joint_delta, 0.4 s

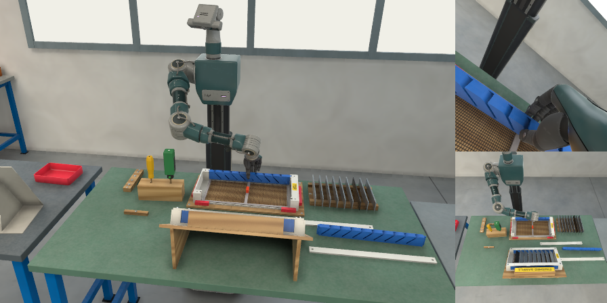R joints 62 -9 -92 72 99 -89 -100, 310 202 53, 0 0 -100, -100 -1 0, 14, tips 16 32 126, 22 62 127, 4 62 128, -12 73 122, -28 76 110. Torso joints 803. Base. Camera 1886 313 926, -89 -12 -43, -13 99 0

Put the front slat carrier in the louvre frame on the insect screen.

R498499498499499501499501t500499500i500501500m500501500r500501500l500502500 B500500500
